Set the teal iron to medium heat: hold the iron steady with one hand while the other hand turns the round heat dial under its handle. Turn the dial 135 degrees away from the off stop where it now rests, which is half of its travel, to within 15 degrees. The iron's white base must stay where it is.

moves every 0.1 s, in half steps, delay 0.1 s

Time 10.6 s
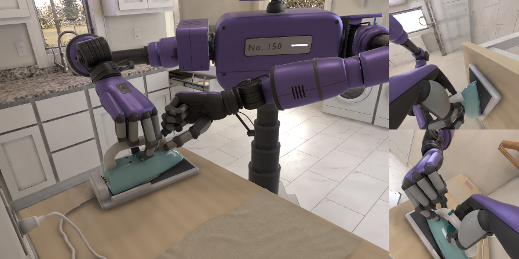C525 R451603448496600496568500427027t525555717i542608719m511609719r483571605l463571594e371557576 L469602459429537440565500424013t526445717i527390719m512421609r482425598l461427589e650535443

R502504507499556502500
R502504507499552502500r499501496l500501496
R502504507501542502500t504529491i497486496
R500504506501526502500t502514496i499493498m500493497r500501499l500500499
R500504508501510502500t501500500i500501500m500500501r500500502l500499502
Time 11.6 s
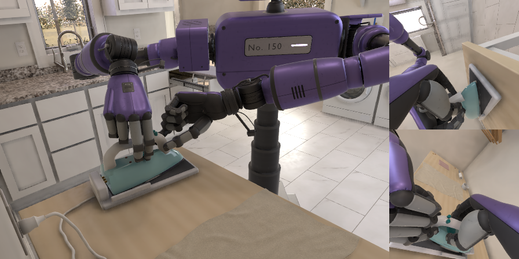C525 R452603448494600498529500404034t525550717i542610718m511612719r483572602l462572592e370556576 L469602459429537440565500424013t526445717i527390719m512421609r482425598l461427589e650535443

Ri500503501
R498498506499488502500t501498500i500507501m500502500r500499503l500499503
R498492506499472502500i500509501m500503500r500500507l500500505
R498490508502458501500i500505500r500499506l501497508
R498492508502446499500i499500500l501498507
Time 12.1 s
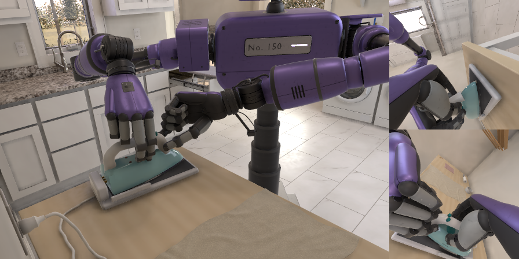C525 R451602448493600497547501412042t526548717i542618719m511616719r483571608l462571598e371558576 L469602459429537440565500424013t526445717i527390719m512421609r482425598l461427589e650535443

R498498508501442498500i500498500r500500504l501498505
R498502508499444498500r500500504l501500503
R495504509499450496500r500500504l501500502e498374479
R494504506501458496500r500500504l501500502e502360473
R496504505501468498500t500504500i500498499m500495500e506370466
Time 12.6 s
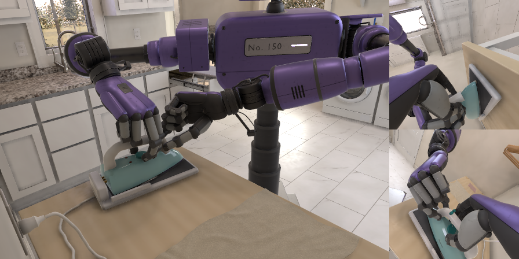C525 R451603448496600494585500448044t526548717i542621720m511616719r483571613l463569604e370543574 L469602459429537440565500424013t526444717i527390719m512421609r482425598l461427589e650535443

R498502508500484500500t500510500m500489500
R497502510500496500500i500497499m500489500
Rt500511500i499497499m500495500
Rt501506498i499493499m500496498r500500499l500500498
Rt502518494i498487497m500490495r500500495l500500495
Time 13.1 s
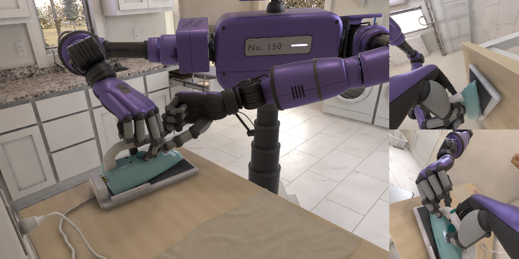C525 R451602448497600494589500454037t526553719i542622720m511611720r483571615l463569604e370538573 L469602459429537440565500424013t526444716i527389719m512421609r482425598l461427589e650535443

Rt503530489i498481495m499484492l501501495
R497504510t503531490i498481495r500500495l502501496
R497504510500504500500t502531490i498479495m499484493r500501495l501501496
R498504512502518501500r500501495l501501496
R500504513502534501500r499501495l500501496
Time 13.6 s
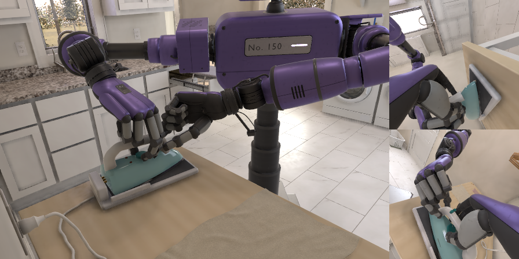C525 R451603448497600494587500451034t527554717i542621720m510609719r483571607l463570597e370540574 L469602459429537440565500424013t526444716i527389719m512421609r482425598l461427589e650535443

R501504511499546502500i498482495r499501495l500501496
R501504509499550502500
R502502507499554502500i498487497r500501495l500501496
R503502505501556502500
R505502506501548504500t499529490m500483493r500502497l500501497
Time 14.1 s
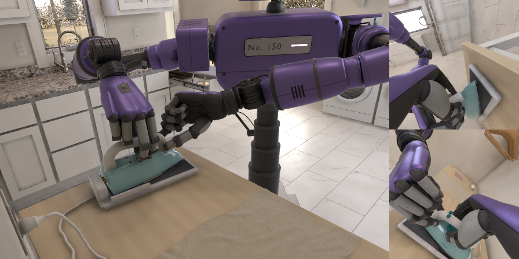C525 R451603448495600497547499412028t529556717i541610718m510610719r483572599l462572590e371562577 L469602459429537440565500424013t526444716i527389719m512421609r482425598l461427589e650535443

R503502505501538504500t499525492i499493498m500485494l500501499
R501502504499522502500t500510497i500497499m500494498r500501500
Rt501500500i500501500m499500500r500499501l500499501
R498502506500500500500t501499500i500503500m500502500
Rt501501500i500501500m500499500
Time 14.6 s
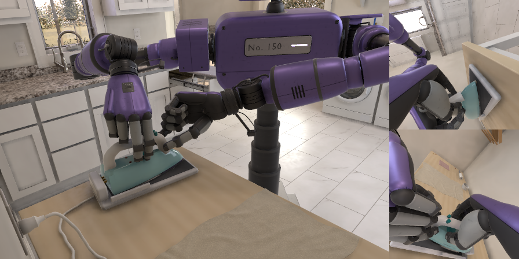C525 R451603448494600497529499404031t528554717i541611718m510611719r483573599l461572590e371557577 L469602459429537440565500424013t526444716i527389719m512421609r482425598l461427589e650535443

R500496506502486501500t501500500i500501500m500501500
R500490508500468500500t501499500i500502501m500502500
R498490508500454500500i500502500
R498494508501446498500i500501500
R498498508501444498500t499498500i500499500m500502500r500500502l501500502
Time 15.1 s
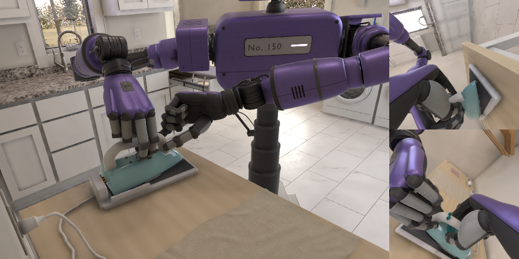C525 R451602448493600496559501420035t529552717i541614718m510614719r483572599l461572590e371557576 L469602459429537440565500424013t526444716i527389719m512421609r482425598l461427589e650535443

R498504508501444498500i500497500m500501500
R495506509501450498500i500498500m500501500r500499502l501499502
R494504506499460496500i500500501r500499503l501499503e504364472
R496504505499472496500t498506501i500498502m501500500r499499514l502497512e507386471
R496504507501488498500t498510500i500492501r499499513
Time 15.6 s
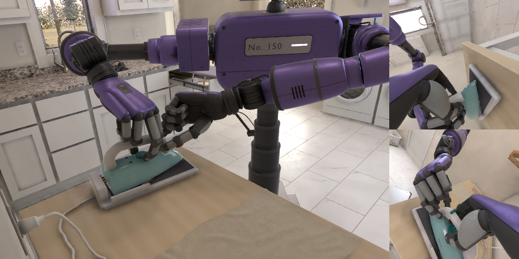C525 R451603448497600494589500454035t528551717i541611719m511615719r483571606l462570597e370539574 L469602459429537440565500424013t526444716i527389719m512421609r482425598l461427589e650535443

R498504508t499511500i501490500
Rt500509497i500498498m500495498r500500501l500500501
R497506510t502521492i498493496m499489496r500501495l500501496
Rt503533488i497487495m499485495r500500495l501501495
R499504510499508502500t503531490r500500495l502501496
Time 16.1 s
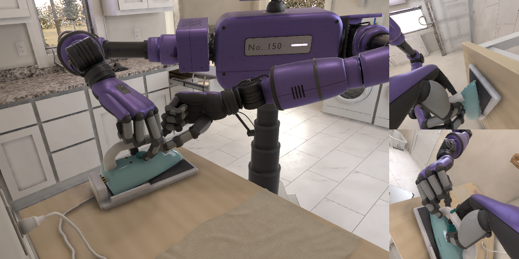C525 R451603448498600494589500454028t527555717i541609718m511612718r483571611l463569600e370538573 L469602459429537440565500424013t526444716i527389719m512421609r482425598l461427589e650535443

R499504510499522502500t503531490i498486496r500501495l501501496
R499504510499538502500r500501495l501501496
R501504509500548500500m499487495r500501495l500501496
R501504509501552502500r500501495l500501496
R502504507501556502500
